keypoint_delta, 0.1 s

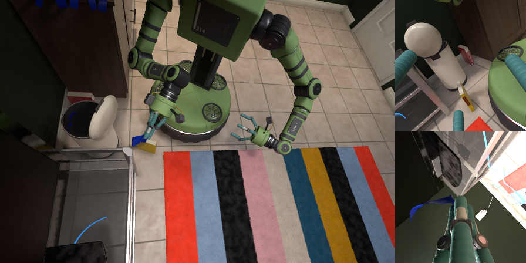R -36 668 262, -39 50 -77, 22 87 45, 3. L 346 767 390, -89 7 45, 44 -5 89, 102. Camera 1318, 19 90 39, 98 -21 0

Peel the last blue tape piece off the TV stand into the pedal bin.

R402529525475520528477511525 L500500500
